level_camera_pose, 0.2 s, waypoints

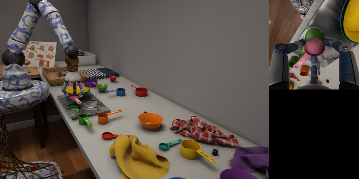R -333 409 1037, -1 100 0, 77 1 64, 53, tips 0 -33 146, 30 17 146, -31 18 146. Base. Camera 503, 1 33 95, 100 -4 0
R417602509499600500577501564053t500500500i500500500m500500500 B500500500

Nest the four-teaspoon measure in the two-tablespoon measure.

R416605509500600500576500565038t500511497i487492495m514491495
